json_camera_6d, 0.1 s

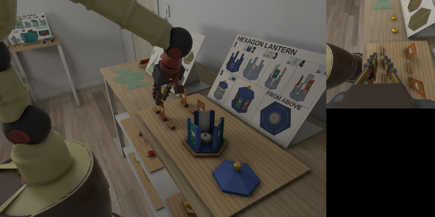R -9 -43 813, -17 49 86, 90 -28 34, 20. Camera 496, -8 -85 -52
{"arm": {"position": [-0.009, -0.043, 0.813], "rotation": [-0.406, -0.828, 0.387, 0.897, -0.281, 0.340], "gripper": 0.020}}

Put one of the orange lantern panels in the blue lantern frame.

{"arm": {"position": [-0.010, -0.043, 0.813], "rotation": [-0.406, -0.828, 0.388, 0.898, -0.282, 0.338], "gripper": 0.000}}
